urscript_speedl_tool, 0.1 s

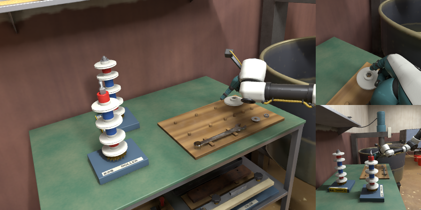R 241 454 943, -45 78 43, 69 0 73, 65, tips 15 -8 124, 15 101 125, 6 43 74, -10 40 66, -21 39 60. Base. Camera 544, -5 46 89, 99 10 0

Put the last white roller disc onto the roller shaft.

speedl(in_tool([-0.051, 0.138, 0.030, -0.26, 0.02, 0.31]), a=5)
rq_move(82)
set_thumb([0.000, 0.000, 0.000])
set_index([0.000, 0.000, 0.000])
set_middle([0.000, 0.000, 0.000])
set_ring([0.000, 0.000, 0.000])
set_little([0.000, 0.000, 0.000])
set_base([0.000, 0.000, 0.00])
